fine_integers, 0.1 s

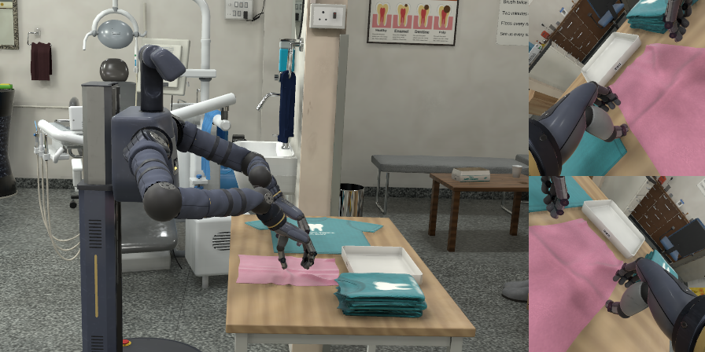R 498 -296 61, 3 1 -100, 96 27 3, 42, tips 15 19 124, 21 75 126, 4 75 125, -12 76 122, -28 77 109. L 496 -77 60, 2 -2 -100, -97 26 -3, 41, tips 15 -19 124, 21 -75 125, 4 -75 125, -13 -76 122, -27 -78 109. Base. Camera 378 -2135 705, 1 98 -21, 100 -1 3
49778,-29583,6138,18928,24840,411,4156,1500,1862,12419,2113,7497,12555,440,7540,12485,-1221,7555,12182,-2761,7721,10947,49627,-7687,5962,-19061,24875,-433,4143,1522,-1857,12432,2116,-7519,12523,388,-7482,12544,-1257,-7555,12176,-2724,-7758,10897,0,0,0

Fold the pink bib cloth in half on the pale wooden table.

49057,-29464,4919,20357,23788,161,4175,1511,1838,12421,2110,7503,12552,443,7546,12481,-1219,7561,12178,-2756,7740,10946,48824,-7888,4846,-20513,23836,-86,4152,1530,-1842,12433,2114,-7525,12520,391,-7488,12540,-1253,-7531,12172,-2731,-7773,10897,0,-1,0
